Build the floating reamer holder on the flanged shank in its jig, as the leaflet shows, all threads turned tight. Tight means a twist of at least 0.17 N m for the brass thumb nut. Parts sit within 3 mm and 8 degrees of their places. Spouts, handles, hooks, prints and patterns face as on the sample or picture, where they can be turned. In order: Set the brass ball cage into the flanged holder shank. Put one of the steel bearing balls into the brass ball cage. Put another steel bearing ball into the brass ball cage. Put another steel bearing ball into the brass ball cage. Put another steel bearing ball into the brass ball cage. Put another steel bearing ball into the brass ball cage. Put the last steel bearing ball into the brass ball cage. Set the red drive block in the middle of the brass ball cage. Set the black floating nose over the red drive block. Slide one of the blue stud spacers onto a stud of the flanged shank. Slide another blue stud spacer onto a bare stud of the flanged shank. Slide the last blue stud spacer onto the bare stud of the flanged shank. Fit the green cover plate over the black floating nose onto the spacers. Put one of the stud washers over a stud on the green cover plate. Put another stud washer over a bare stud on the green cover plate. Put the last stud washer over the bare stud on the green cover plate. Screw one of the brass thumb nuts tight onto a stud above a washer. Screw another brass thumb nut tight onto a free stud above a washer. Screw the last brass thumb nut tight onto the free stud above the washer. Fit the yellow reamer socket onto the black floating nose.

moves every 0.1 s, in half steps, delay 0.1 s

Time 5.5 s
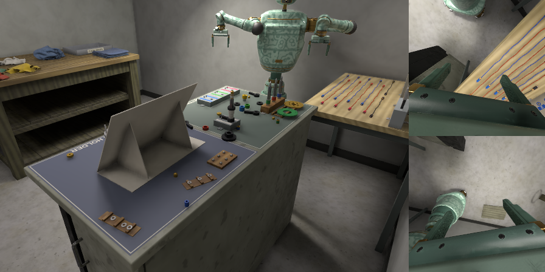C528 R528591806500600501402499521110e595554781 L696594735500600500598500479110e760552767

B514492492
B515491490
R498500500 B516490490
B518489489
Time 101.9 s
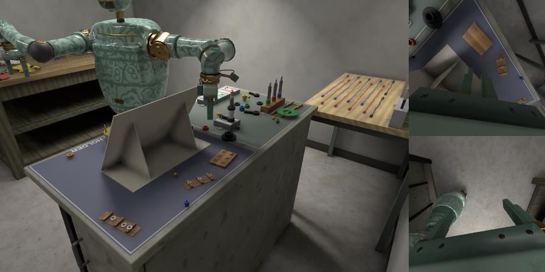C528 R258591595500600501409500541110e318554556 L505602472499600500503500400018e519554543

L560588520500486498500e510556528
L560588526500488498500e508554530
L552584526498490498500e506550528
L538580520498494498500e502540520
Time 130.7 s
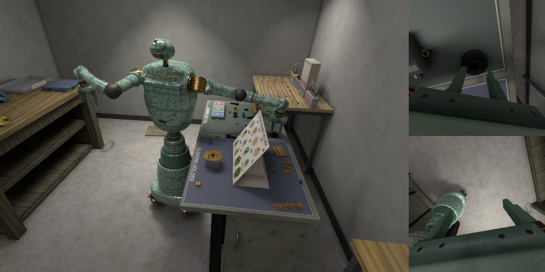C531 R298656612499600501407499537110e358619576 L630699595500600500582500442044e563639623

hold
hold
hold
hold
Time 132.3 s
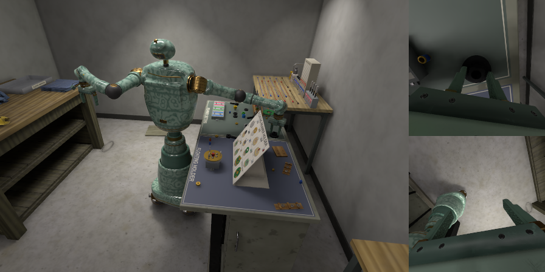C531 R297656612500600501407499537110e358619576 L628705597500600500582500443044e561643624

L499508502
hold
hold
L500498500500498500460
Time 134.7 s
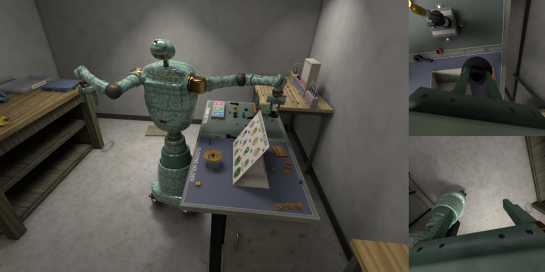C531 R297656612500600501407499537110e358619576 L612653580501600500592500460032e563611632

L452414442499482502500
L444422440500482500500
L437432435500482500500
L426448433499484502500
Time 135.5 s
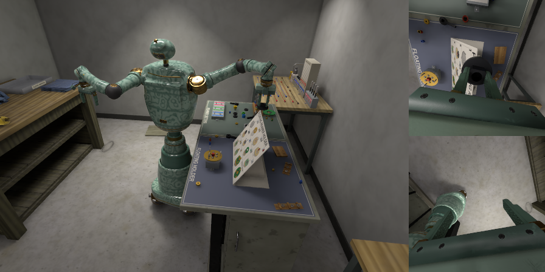C531 R297656612500600501407499537110e358619576 L582632553500600500598500479032e560588622

L408522440
L409530441e507506459
L410536444
L411540442497498501500
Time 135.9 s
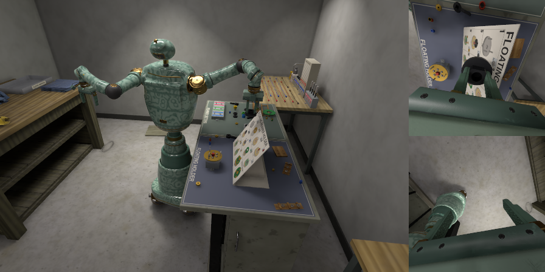C531 R297656612500600501407499537110e358619576 L562639541500600501598500480032e561587613

L414542442
L415544443e508524429
L415546443500498500500e507532423
L417548441e503538418
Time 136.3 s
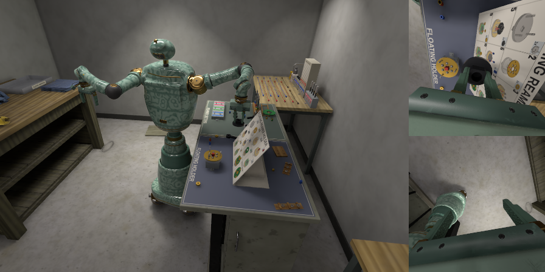C531 R297656612500600501407499537110e358619576 L543649529500600500598500481032e563592598

L419550441499496502500e497550412
L420548439499494502500e494570410
L421548437497494501500
L423550436497494501500
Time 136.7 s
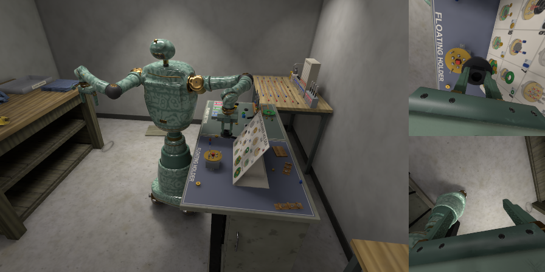C531 R297656612500600501407499537110e358619576 L526660515500600500599500484032e561607578

L426550438499494502500
L438554445499494502500
L452556460498494499500
L474548478
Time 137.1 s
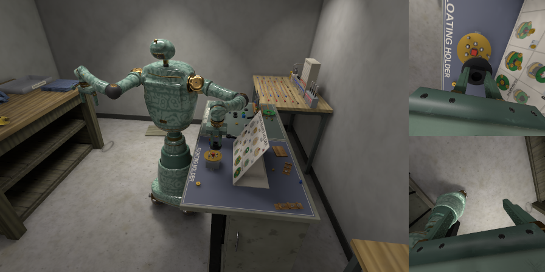C531 R297656612500600501407499537110e358619576 L513672504500600501599500489032e553630563

L490534493
L500516500
L502504501
hold
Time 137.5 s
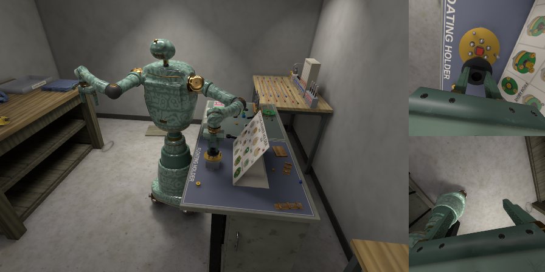C531 R297656612500600501407499537110e358619576 L512678503500600500599500489032e552633563

hold
L500498514
L502498530
L503500540
L503504543
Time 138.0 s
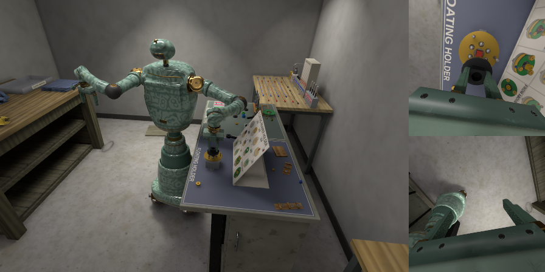C531 R297656612500600501407499537110e358619576 L512678507500600500599500489032e555629566

L503518533
L501530517
L501528506
L501520503
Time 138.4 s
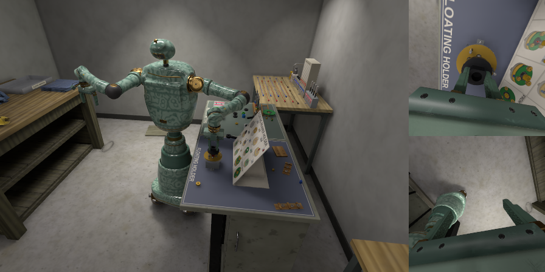C531 R297656612500600501407499537110e358619576 L512683512500600500599500489032e557625569

L501512503
L501508503
L499504502
hold
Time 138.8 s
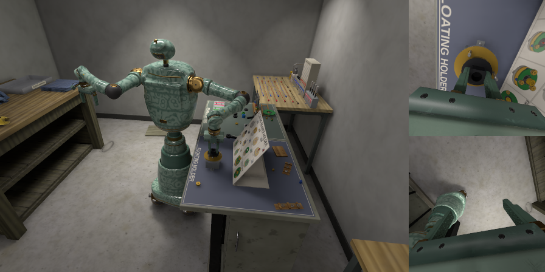C531 R297656612500600501407499537110e358619576 L512686513500600500599500489032e557626569

hold
hold
L500498500500500500510
L500498500500500500508
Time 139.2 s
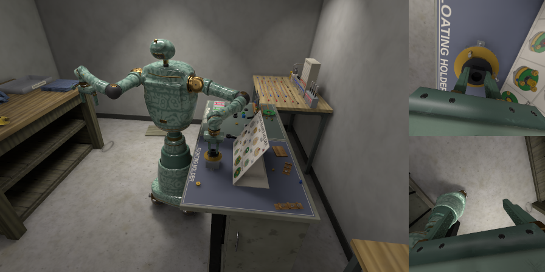C531 R297656612500600501407499537110e358619576 L512687512500600500599500489032e557626569

hold
hold
L502494501
L502482501
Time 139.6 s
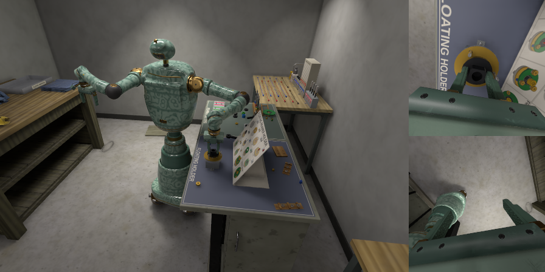C531 R297656612500600501407499537110e358619576 L512686512500600500599500489040e557626569

L501464503500500500496
L500446504500504500500
L500448512500512500500
L503468525500526500500
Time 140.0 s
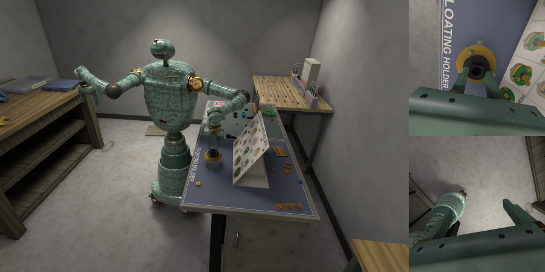C531 R297656612500600501407499537110e358619576 L513679513500600500599500488036e558623570

L503486533500532500500
L503496533500530500500
L504500524502522501500
hold
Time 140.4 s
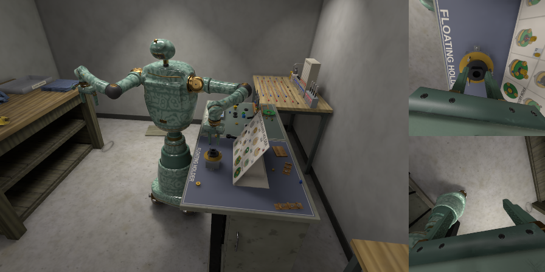C531 R297656612500600501407499537110e358619576 L513675519500600500594500466036e560611574

hold
L500498500500500500500
hold
hold
B502500501
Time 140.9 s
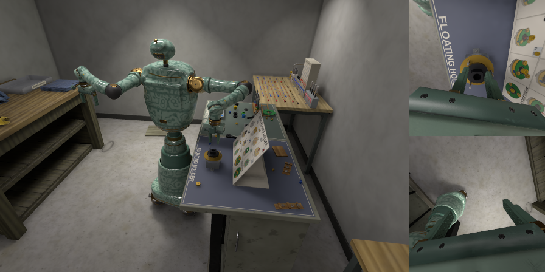C531 R297656612500600501407499537110e358619576 L513675520500600500593500464036e560610574

B504501501
B506502502
B508502503
B510503504
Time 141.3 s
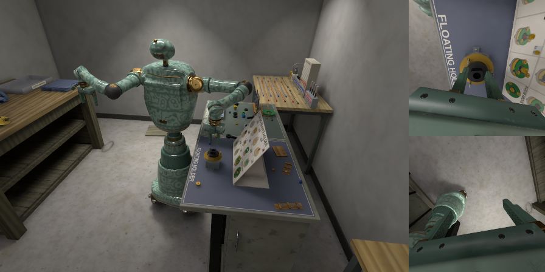C531 R297656610500600501407499537110e358619573 L514675518500600500593500464036e560610573

B512504504
B514504505
B516504506
B517505506
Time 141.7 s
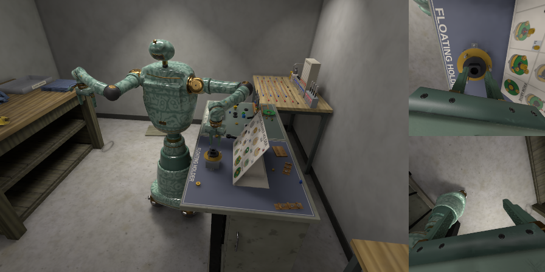C531 R297656602500600501406499535110e358619566 L515675514500600500594500465036e561610568

B519505506
B521505507
B522506508
B523507509
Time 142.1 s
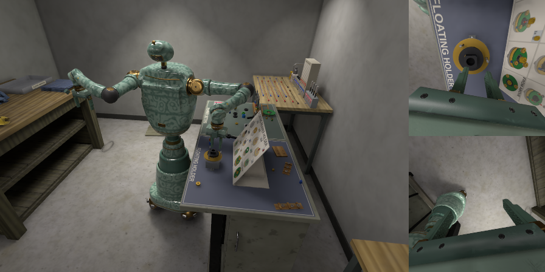C531 R296656590500600501406499534110e359619555 L516675507500600500595500467036e561610562

B525507509
B527507509
B527508509
B528508510
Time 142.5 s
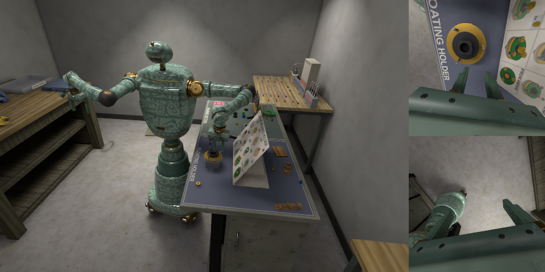C531 R297656575500600501405499531110e360619541 L519675497500600500595500470036e562610554

B529508511
B530509511
B531509511
B531509511
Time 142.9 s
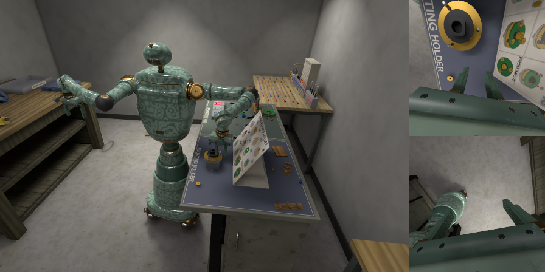C531 R298656557500600501404499528110e362619525 L522675487500600500596500473036e564610544

B531509511
B532509511
B532509511
B532509511
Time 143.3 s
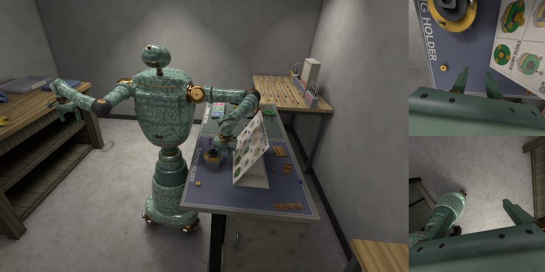C531 R299656538500600501403499525110e365619508 L526675475500600500597500476036e566610534

B532509511
B531509511
B531509511
B530508511
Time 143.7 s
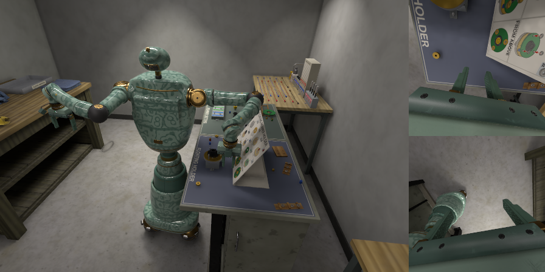C531 R302656519500600501402499521110e368619491 L530675464500600500598500480036e568610524

B530508511
B529508510
B528508510
B527508510
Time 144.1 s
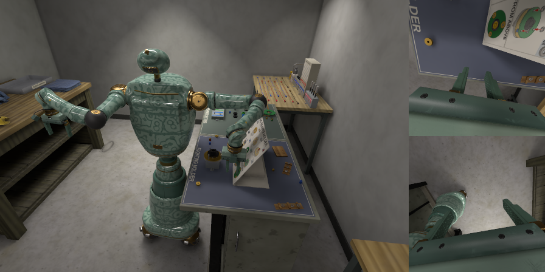C531 R304656501500600501402499518110e372619476 L535675454500600500599500483036e570610515

B526507509
B524507508
B523507508
B522506508
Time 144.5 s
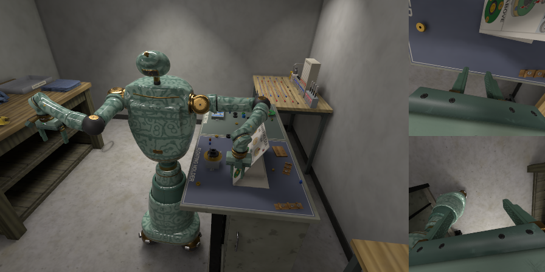C531 R307656486500600501401499515110e375619463 L539675445500600500599500485036e572610508

B520505508
B518505507
B517505506
B515504505
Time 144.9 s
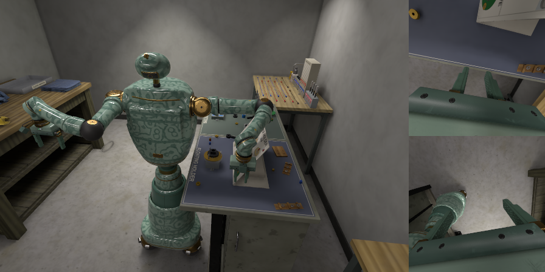C531 R309656474500600501401499513110e378619453 L542675438500600500599500488036e574610502

B513504504
B512503504
B510502504
B507502503
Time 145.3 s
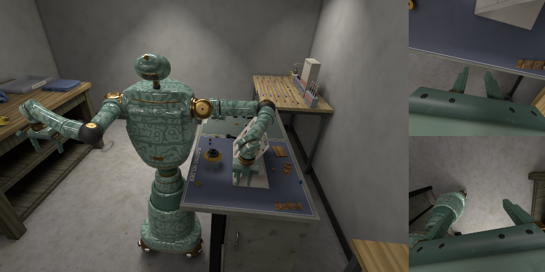C531 R311656467500600501401499512110e380619447 L544675434500600500599500489036e575610498

B505502502
B503501501
hold
hold
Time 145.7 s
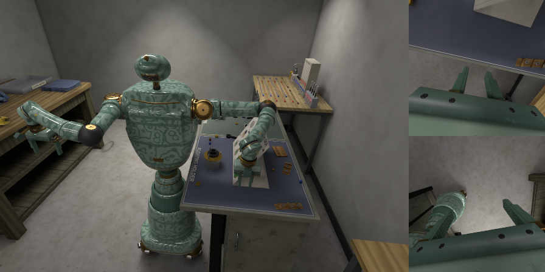C531 R312656464499600501401499511110e380619445 L545675432500600500599500490036e576610497

hold
hold
hold
L513496499500506500500
